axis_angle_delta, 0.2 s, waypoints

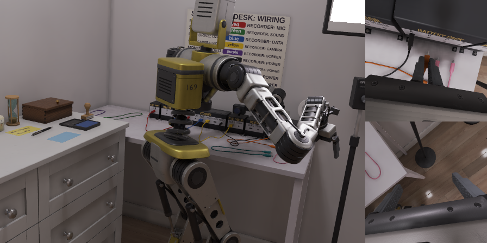R 384 -321 883, 46 8 -88, 17 -99 0, 110. L 589 112 809, 34 23 -91, 56 -83 0, 10. Base. Camera -848 -1244 1346, 53 81 -26, 85 -53 8

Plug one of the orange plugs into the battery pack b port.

right position: 0.0 0.0 0.0
left position: 1.2 0.7 -1.2; rotation: 0.02 -0.30 0.96 1.0; gripper: 0.0
